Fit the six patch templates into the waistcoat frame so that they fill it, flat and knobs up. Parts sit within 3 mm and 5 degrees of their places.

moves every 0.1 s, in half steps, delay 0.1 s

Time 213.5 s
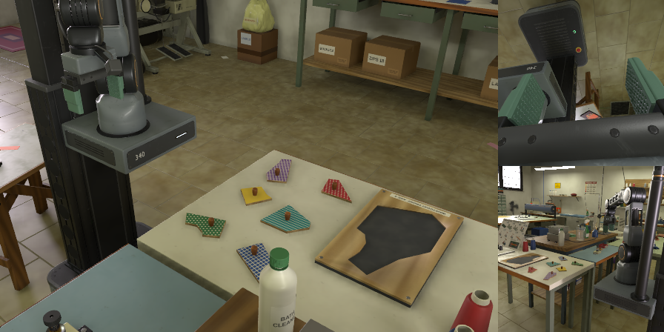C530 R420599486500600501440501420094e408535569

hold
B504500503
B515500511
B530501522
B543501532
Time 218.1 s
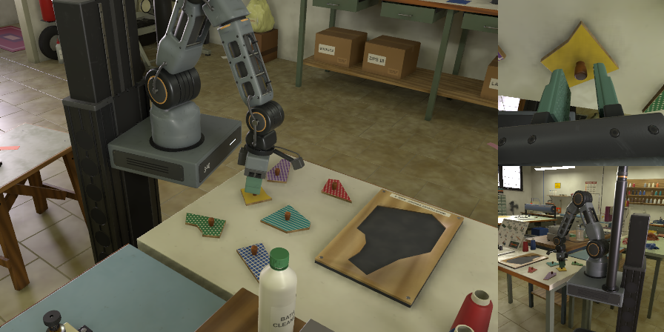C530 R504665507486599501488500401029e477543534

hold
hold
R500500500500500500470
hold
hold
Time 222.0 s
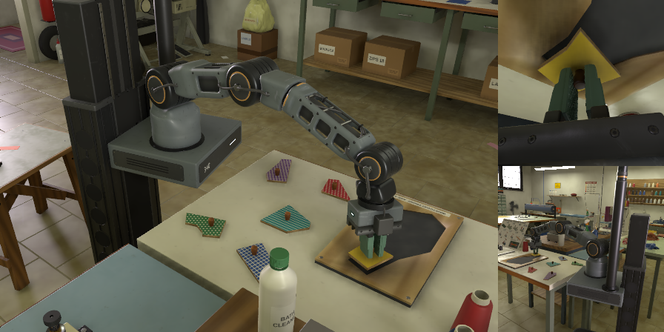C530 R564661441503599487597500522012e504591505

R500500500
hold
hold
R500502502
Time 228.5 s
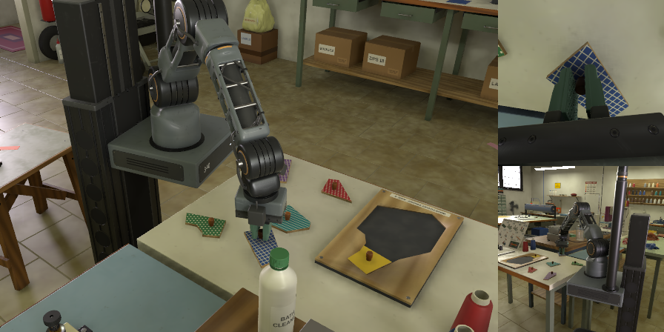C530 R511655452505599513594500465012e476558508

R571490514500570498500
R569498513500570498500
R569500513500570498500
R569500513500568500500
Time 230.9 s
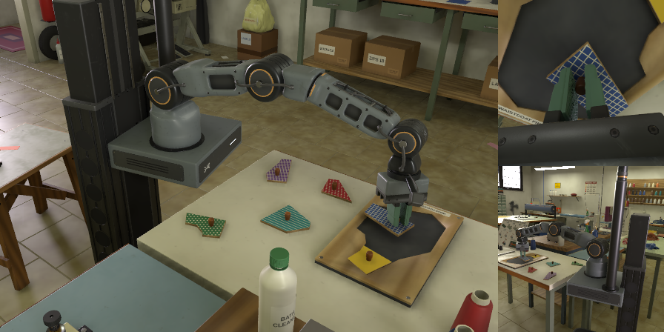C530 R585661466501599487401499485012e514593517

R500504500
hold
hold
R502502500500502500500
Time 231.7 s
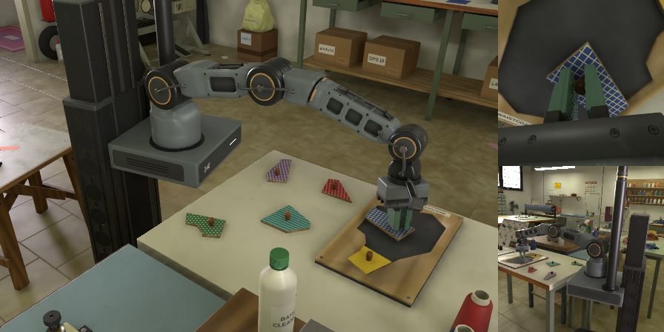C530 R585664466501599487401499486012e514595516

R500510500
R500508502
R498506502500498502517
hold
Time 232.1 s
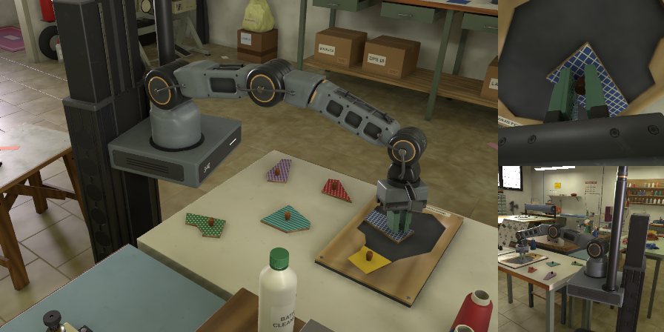C530 R585665466501599487401499485012e515596516

R500502500500500500500
R500500500
hold
hold
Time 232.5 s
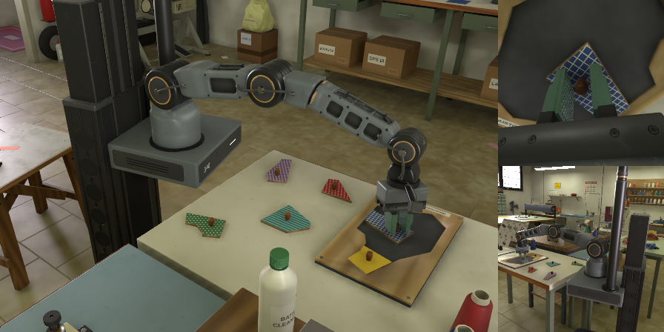C530 R585665466501599487401499485030e515596516

hold
hold
R500488500
R496472501
R482460501500502500500
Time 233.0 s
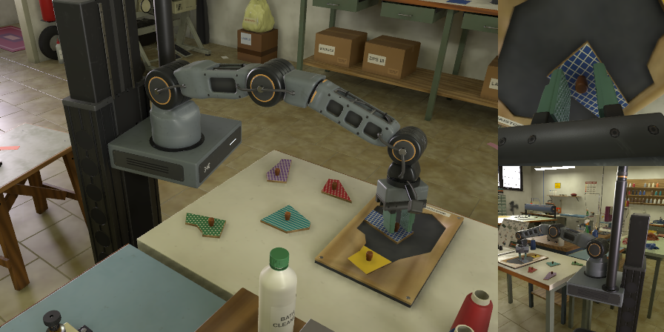C530 R585663466501599487401499485029e514594517

R464458502502504500500
R434466505504508499500
R408480508504512501500
R392490508504512501500
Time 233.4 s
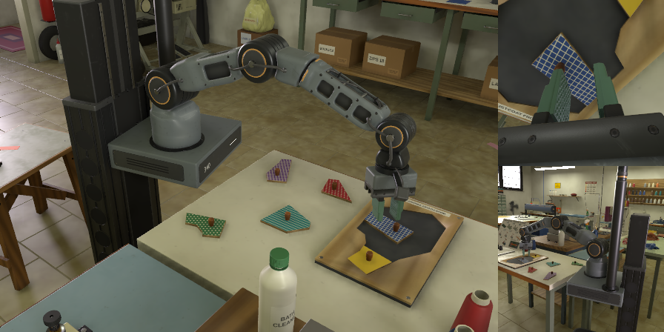C530 R572656467500599489400499491029e507576518

R392498508504512501500
R394502508504514499500
R392502508504514501500
R392502508504512501500
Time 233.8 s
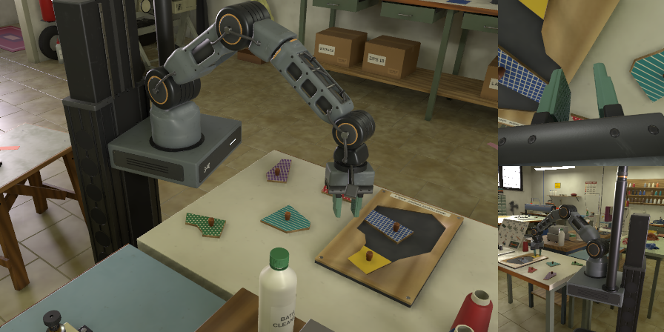C530 R550656469500600491400500500029e495561519

R392502508504512501500
R392502508504514499500
R392502508504514501500
R392500508504512501500
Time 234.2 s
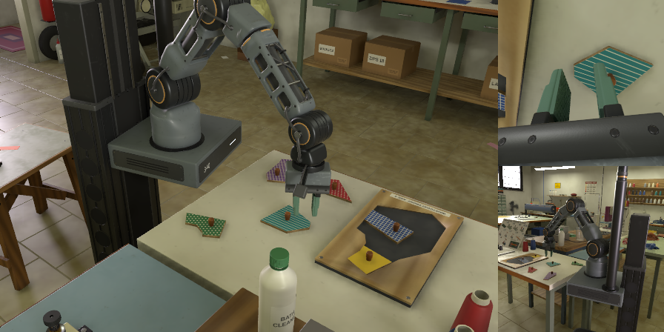C530 R527656471499600494400500510029e483551521

R394500508504512499500
R394500508504512499500
R394502508504512501500
R394502508504514501500
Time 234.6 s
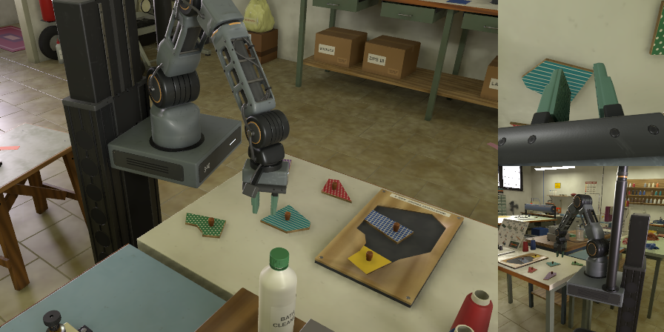C530 R505656472500600497402500518029e472545523

R396502508504514499500
R406504506504512499500
R420510506502508500500
R442514504502506502500
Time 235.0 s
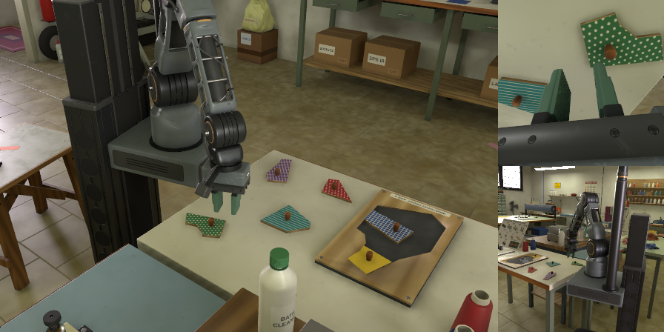C530 R485657474501600499404501526029e463542525

R458518503502506502500
R476518500
R490516500
hold
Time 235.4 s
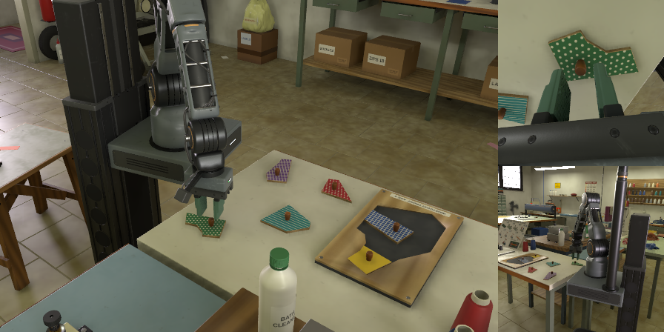C530 R479661474500600500404500529029e462543522

hold
R502500500
hold
hold
hold
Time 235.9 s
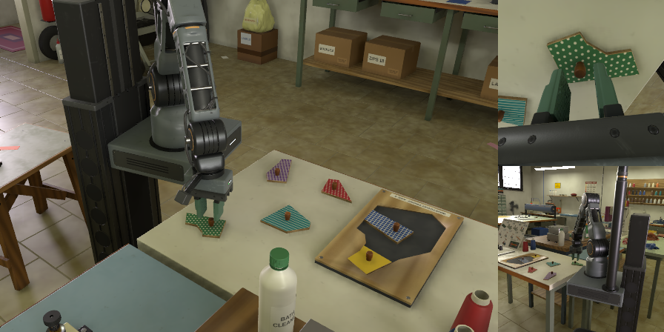C530 R479661474500600500404500529029e462543522

R500508502
R502518502
R502526502
R500526500
R500520500
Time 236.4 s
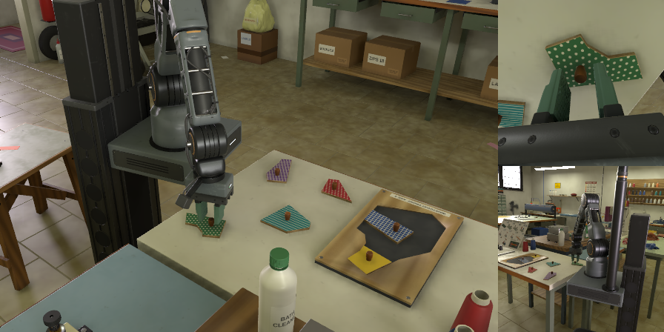C530 R479665474500600500404500529029e463545519

R500514500
hold
R500502500
R500500500500500500470
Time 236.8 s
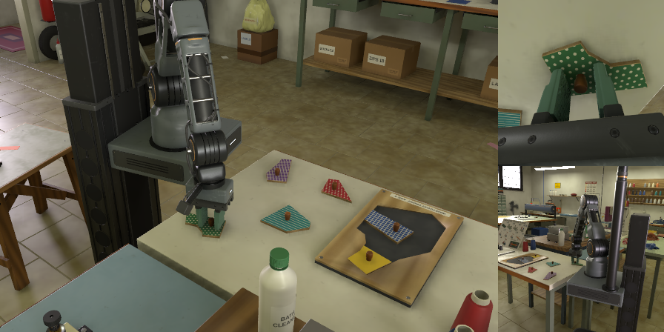C530 R479668474500600500404500529029e464546518

hold
hold
hold
hold
hold
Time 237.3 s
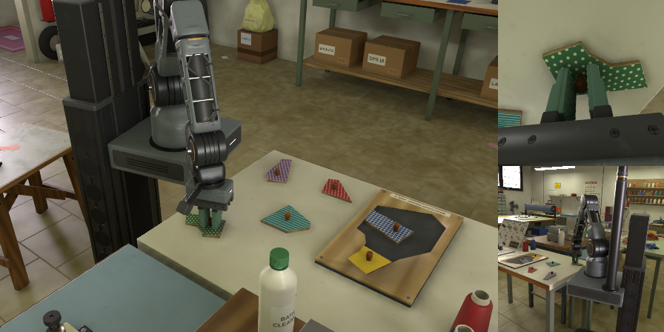C530 R479668474500600500404500529013e464546518

hold
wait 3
R500486500
R502470500
R512452498500502500500
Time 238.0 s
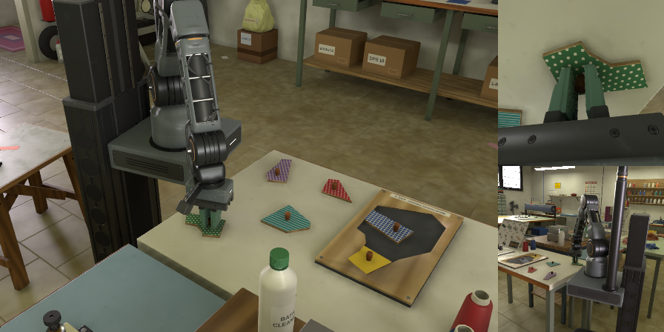C530 R479666474500600500404500529012e463545520

R528444495500506500500
R559450490500512500500
R589462485500518500500
R606480482500522500500
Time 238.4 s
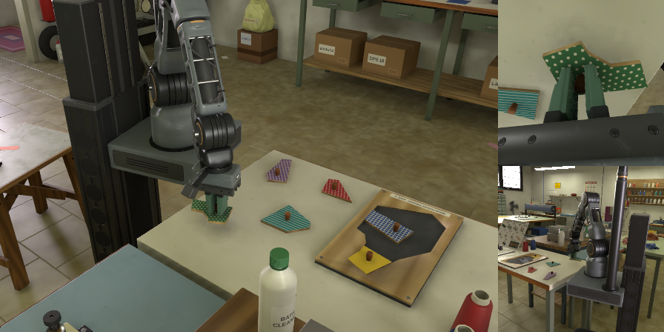C530 R488655473500600500406500535012e465543525

R612492481500524498500
R612500481500524498500
R612502481500524498500
R614500481500524500500
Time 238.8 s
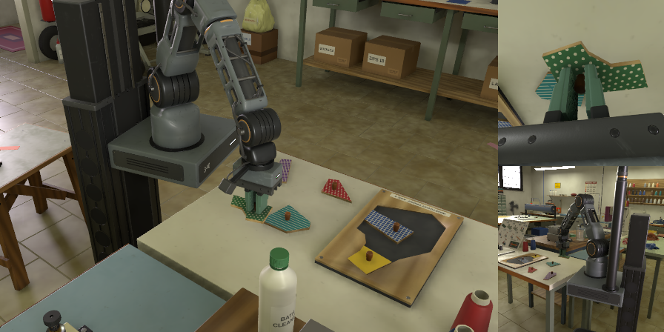C530 R511654469499600500414500550012e476548521

R612500481500524500500
R612500481500524498500
R612502479500524498500
R610500479500524498500
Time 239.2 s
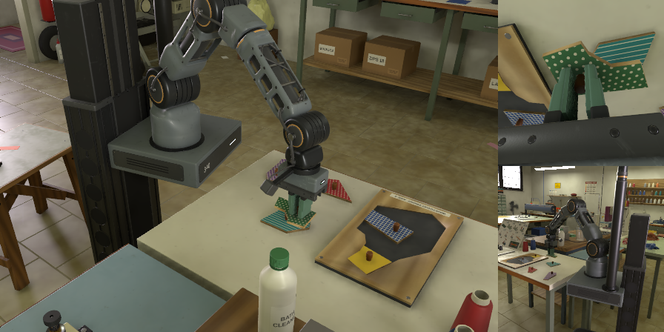C530 R535654465499600500424500565012e489558516

R612500479500524498500
R610502481500524498500
R608506482500522500500
R594514482500520500500
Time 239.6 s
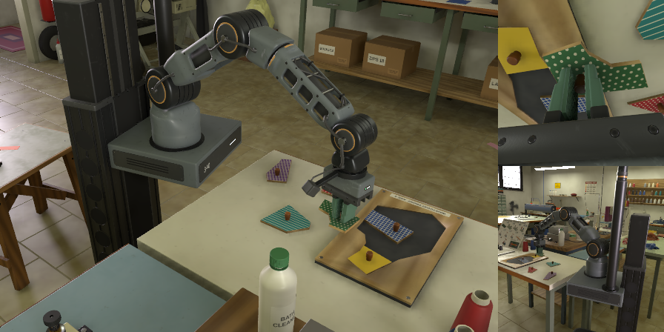C530 R558654461499600500436499577012e501574512

R579524485500516498500
R551532489500512498500
R530538495
R511532496
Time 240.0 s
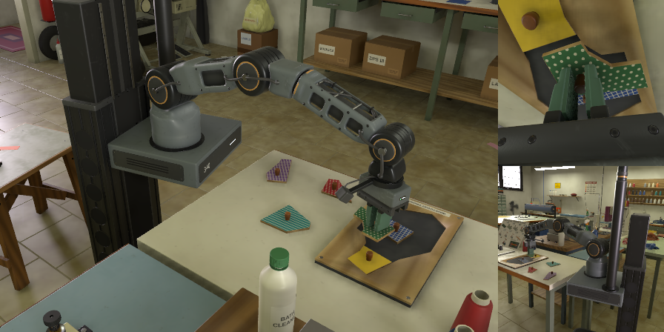C530 R573659459499600500445499583012e509591510

R502522498
hold
hold
R500500500
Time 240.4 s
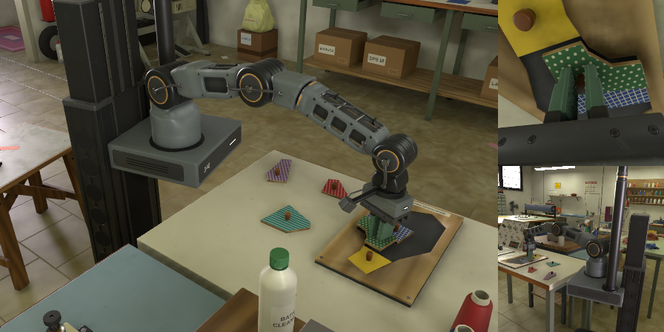C530 R573663458500600500445500583012e509593510

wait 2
R502502498500502500500
R502506498
R502508498
R500506500
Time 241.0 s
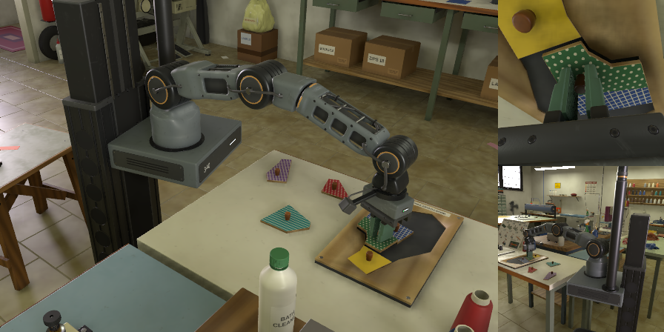C530 R574664458499600500446500584012e509595509

R498506500
R498508500
R498508500
R498508502500500500518
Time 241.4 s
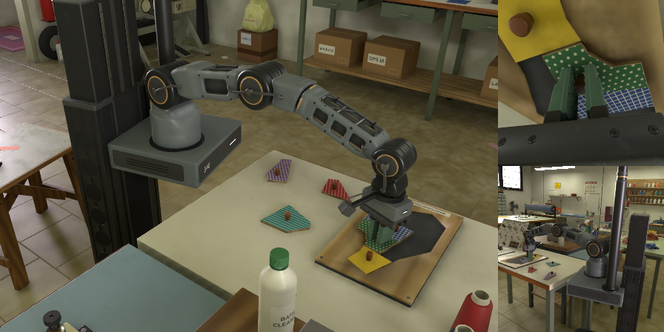C530 R573666458499600500446500584012e509595509

hold
hold
hold
hold
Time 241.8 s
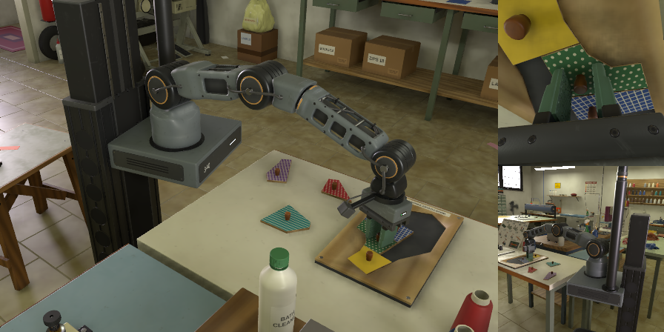C530 R573666458499600500446500584030e509595509

hold
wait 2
R500486500
R498470500
R481458507499498504500
